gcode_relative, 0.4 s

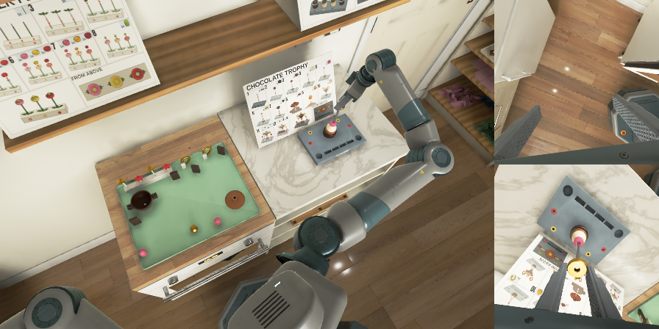R 215 -820 1104, 26 -1 -97, 4 100 0, 34. L 560 554 1072, 0 0 -100, 0 -100 0, 128. Base. Camera 119 8 2063, 25 -38 -89, -85 -52 -2

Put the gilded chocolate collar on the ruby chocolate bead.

T1 G91 G1 X0.5 Y-0.3 Z-20.9 A0.0 B0.0 C0.0 S27.2
